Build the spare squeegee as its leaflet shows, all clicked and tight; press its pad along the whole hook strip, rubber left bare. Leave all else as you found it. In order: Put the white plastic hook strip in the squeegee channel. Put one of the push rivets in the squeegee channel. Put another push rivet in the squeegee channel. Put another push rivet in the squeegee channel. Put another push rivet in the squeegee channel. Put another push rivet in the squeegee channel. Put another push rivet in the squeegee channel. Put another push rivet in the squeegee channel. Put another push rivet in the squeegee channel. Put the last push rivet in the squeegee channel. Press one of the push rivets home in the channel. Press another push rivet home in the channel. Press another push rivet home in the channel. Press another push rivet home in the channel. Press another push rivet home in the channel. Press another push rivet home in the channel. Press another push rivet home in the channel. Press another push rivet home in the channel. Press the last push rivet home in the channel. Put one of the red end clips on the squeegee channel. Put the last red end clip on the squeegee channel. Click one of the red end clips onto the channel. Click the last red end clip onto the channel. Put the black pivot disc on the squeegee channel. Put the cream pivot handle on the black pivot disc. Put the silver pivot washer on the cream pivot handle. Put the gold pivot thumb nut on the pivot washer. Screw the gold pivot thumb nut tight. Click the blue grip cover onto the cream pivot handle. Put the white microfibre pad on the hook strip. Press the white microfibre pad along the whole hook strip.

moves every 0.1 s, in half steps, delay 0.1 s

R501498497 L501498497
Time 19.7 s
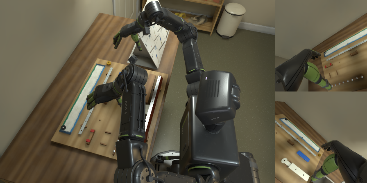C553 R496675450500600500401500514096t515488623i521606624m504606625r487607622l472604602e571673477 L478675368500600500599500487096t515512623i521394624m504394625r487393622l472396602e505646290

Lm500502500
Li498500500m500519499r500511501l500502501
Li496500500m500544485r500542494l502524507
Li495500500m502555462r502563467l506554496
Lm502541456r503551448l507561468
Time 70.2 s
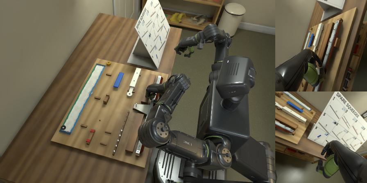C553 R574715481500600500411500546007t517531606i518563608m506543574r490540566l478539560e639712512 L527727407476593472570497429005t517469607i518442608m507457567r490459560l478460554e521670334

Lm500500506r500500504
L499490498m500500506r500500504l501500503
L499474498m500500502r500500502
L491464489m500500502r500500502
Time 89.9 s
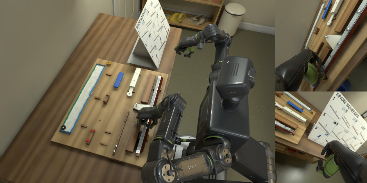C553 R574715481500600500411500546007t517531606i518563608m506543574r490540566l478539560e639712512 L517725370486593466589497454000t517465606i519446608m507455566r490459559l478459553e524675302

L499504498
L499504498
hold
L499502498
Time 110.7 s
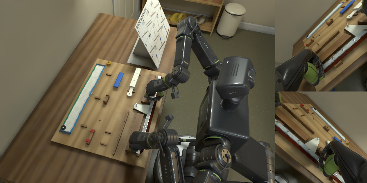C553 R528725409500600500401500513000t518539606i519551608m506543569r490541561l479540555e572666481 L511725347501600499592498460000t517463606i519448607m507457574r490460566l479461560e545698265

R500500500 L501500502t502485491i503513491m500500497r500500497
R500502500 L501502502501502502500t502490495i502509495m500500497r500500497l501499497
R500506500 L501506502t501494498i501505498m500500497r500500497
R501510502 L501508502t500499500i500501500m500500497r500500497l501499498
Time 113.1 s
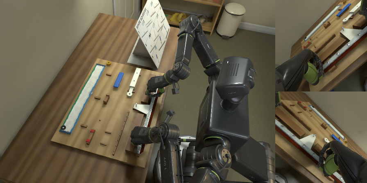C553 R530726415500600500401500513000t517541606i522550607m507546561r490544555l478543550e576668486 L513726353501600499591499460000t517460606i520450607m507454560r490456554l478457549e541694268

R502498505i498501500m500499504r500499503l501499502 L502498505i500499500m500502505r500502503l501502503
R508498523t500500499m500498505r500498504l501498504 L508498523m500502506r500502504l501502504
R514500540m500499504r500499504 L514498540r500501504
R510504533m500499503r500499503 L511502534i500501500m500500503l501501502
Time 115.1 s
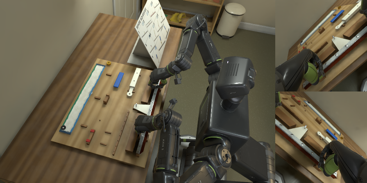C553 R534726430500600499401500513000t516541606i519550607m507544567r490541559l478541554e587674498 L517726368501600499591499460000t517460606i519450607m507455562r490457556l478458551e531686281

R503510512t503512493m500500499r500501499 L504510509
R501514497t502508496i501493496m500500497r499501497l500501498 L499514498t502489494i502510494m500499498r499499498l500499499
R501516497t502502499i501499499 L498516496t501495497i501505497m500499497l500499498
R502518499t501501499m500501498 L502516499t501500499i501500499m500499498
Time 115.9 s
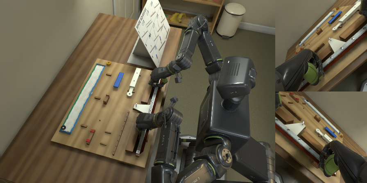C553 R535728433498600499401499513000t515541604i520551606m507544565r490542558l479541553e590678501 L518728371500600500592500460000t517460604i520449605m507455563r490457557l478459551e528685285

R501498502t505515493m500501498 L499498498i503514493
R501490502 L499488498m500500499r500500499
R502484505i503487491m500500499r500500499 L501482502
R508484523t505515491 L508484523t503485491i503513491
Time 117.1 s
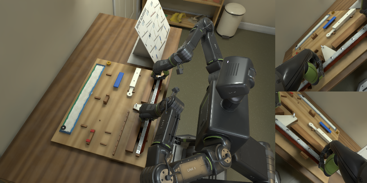C553 R538728446500600499401500513000t515541606i520550607m507546560r490543555l478543550e603686509 L521728383501600499592499460000t517460606i519450607m507454561r490457555l478458550e523678299

R501522497t503506497i501495497m500498505r500499504l501498503 L501522497t502494496i501505496m500501502r500500501l501501502
R499520498t504512494i502490494 Lt502488494i502511494m500501504r500501503
R499516498t504514493i503487493m500500502r500500501 L500516500t503486493i503513493m500501503r500501502
R499508498m500501499l500501499 L500508500t503485493
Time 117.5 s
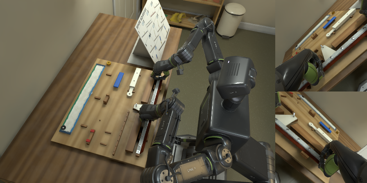C553 R538729446498600499401499513000t515541604i520551605m507544565r490542558l478541552e603686509 L521728383500600500592500460000t517460604i520449605m507455563r490457557l478458551e523679299

R499498498t504515493r500500498 L500498500
R499490498 L500490500m500500499l500500499
R502482504i503487492m500500499r500500499 L501482502i503514491r500499499
R510470528 L507484521t503487492i503512492
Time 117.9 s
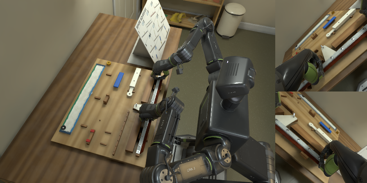C553 R538727446500600499401500513000t515541606i519550607m507545564r490543556l478542551e603686508 L521727383501600499592499460000t516459606i519450607m507455563r490457557l478459551e523679299

R518464555 L515494544t503485491i503513491
R519468562 L516498556
R515476553i503487490 L515500553
R509486529 L508504532
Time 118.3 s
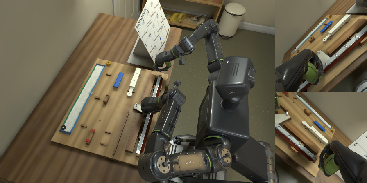C553 R542721456500600499401500513000t515541606i519550607m507545563r490543556l478542551e612690511 L524726392501600499591499460000t516459606i519450607m507455562r490457556l478458551e521675308

Rt504511494i502490494m500501498r499501498l500501498 L501508508e500494515
Rt503506497i501495497m500501497 L498512496t503490493i502510493m500499498r499499498l500499499
R498498496t502501499i500500499 L500516496t502495496i501505496m500499497l500499498
Rt502500499m500499502r500500501l501499502 L501518497t501500499i500501499m500499498
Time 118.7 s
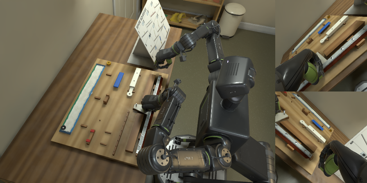C553 R542720459500600499401500513000t515541606i520550607m507546560r489543554l478543549e615692512 L524728395500600500592500460000t517460605i519450607m507454561r490456555l478458550e520674313

Rm500499505r500499503l501498503 L501520497t502494497i501505497m500501502r500501501l501501502
Rm500499506r500498504l501498504 L501520497t503488494i503510494m500501504r500501502
Rr500499504l501499503 L502516499t503486493i503513493
Rm500499503 L502508499t503485493m500500501
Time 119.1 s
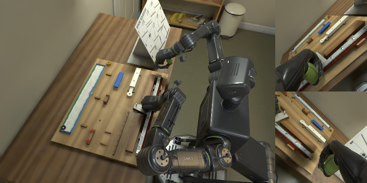C553 R542720459500600499401500513000t516540606i519551607m507545566r490542558l478541553e615692512 L524728395500600500592500460000t516460604i520449605m507455563r490457556l478459551e520675313

Rl501500501 L501498497
L501490497497500499500r500500499
Rr500499501l500500501 L501482497
L502484499i503514491l500499500
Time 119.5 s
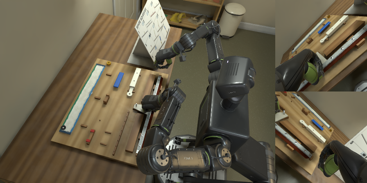C553 R542720459500600499401500513000t516540606i519551607m507544568r490542560l479541554e615692512 L524727395501600499592499460000t516459606i519450607m507455563r490457556l478459551e520674313

Lm500500499
hold
Lt503486491i503512491
Lt503487492m500500501
Lt503486491l501501500
R500498496 L498498496t503490494i502509494m500499498r500499498l500500498
R499498494 L498498495t502495497i501504497l500499498
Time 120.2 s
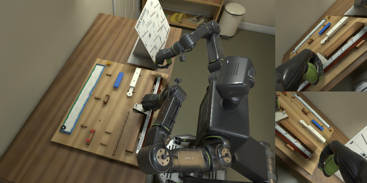C553 R542720459500600499401500513000t516540606i519551607m507544568r490541561l478541555e615692512 L525726395501600499592499460000t516460606i519450608m507455563r490457556l478458551e521673313

Lt501500499i500500499
R498498496 Lm500501502r500501502l501501502
Lm500501504r500502504l501502503
Lt501499499i501501499m500501505r500502504l501502504
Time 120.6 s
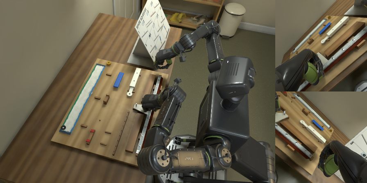C553 R542720458500600499401500513000t516540606i519551607m507544568r490541561l478541555e614692512 L524726395501600499592499460000t517461606i519449607m507455562r490457555l478458550e521673313

R508498503500502500500 L499492498t501500499i501500499m500500502l500501501
R521496513500506500500 L499476498t501504500i500494500m500500502r500501504l500500502
R537492525500512500500 L490466493500506500500t500510502i498487501m499501507r500500504l501501506
R559488539500518500500 L471468484500518500500t500511502i498486501m499502508r500501503
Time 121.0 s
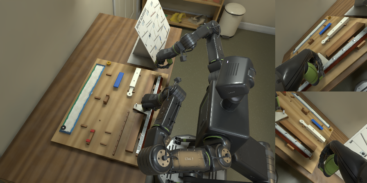C553 R544720460500600499401500515000t516540606i519551607m507544568r490541561l478541555e616693512 L524724395501600499592499460000t517462605i520447607m507456565r490459559l478460553e521673312

R574486548500522500500 L449478475500532500500m500500507r500500502
R581484554501526497500 L427490465503544501500t500503499i499496500r500500502
R582484555501526497500 L414500460503552501500m500499501r500500502l500500501e506564421
R577486553501524497500 L410502459500554500500r500500502
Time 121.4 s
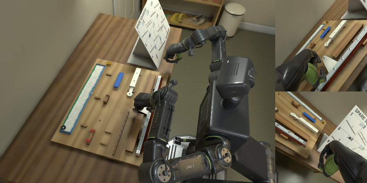C553 R559717470500600499405500531000t516540606i519551607m507544568r490541561l478541555e629702513 L514719390501600499581499441012t517472607i518434608m506456574r490459563l479461559e521680300

R567490547501520497500 L410502461500554500500i500501500r500500502
R548492533499516498500 L410502461501554502500
R526494519500510500500 L411504459501554502500
R510496507 L411502459501554502500
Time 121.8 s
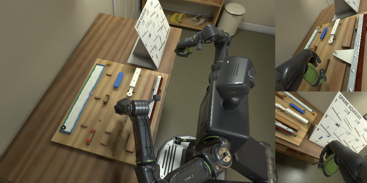C553 R573715480499600498411500546000t516540606i519551607m507544568r490541561l478541555e640713511 L493720381501600499547499412012t517472606i518434608m506456574r490459566l479461559e522694290

L412504460501554502500
R499498498501500497500 L411504463499556503500
L413504462498554501500
L421502465498548501500
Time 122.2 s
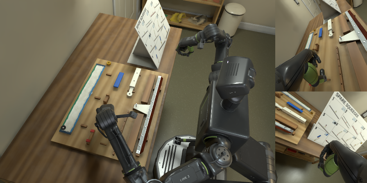C553 R574715481500600499411501546000t516540606i519551607m507544568r490541561l478541555e639712512 L474721372500600499508499400012t517472606i518434608m506456574r490459566l479461559e516699298

L426502467499544503500
L439508472501538502500
L455518478500530500500
L474524485498516501500
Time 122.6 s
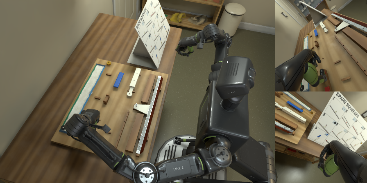C553 R574715481500600499411501546000t516540606i519551607m507544568r490541561l478541555e639712512 L461722367501600500480500402012t517472606i518434608m506456574r490459566l479461559e512699310

Rt501502499 L490526493
L498516496499500503500
hold
hold
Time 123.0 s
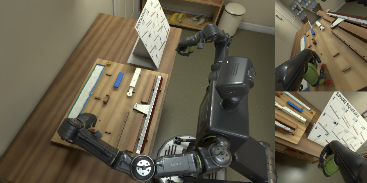C553 R574715481500600499411501546000t516540605i519551607m507544568r490541561l478541555e639712512 L457727365500600499473499404012t517472606i518434608m506456574r490459566l479461559e511700314

hold
hold
L502504499t500495500i500505500
L502508499e498500496
L500508500i500505500e501498497
